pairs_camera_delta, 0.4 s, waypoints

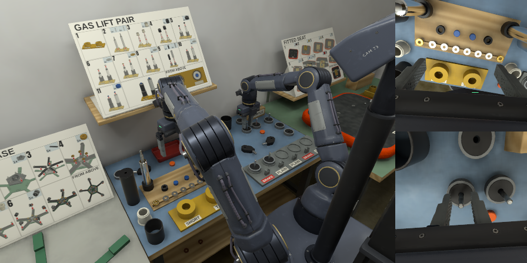R 253 -35 1287, 4 82 56, 84 -33 42, 30. L -72 50 896, 4 83 56, 77 -39 51, 110. Base. Camera 1507, -4 -82 -56

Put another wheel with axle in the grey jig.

R: position x=+0 y=+0 z=+0 rotation rx=-0.1 ry=-0.4 rz=-0.3 grip=-30 | L: position x=+0 y=+0 z=+0 rotation rx=+0.1 ry=+0.0 rz=+0.0 | base forward=+0 left=+0 turn_left=+0.0
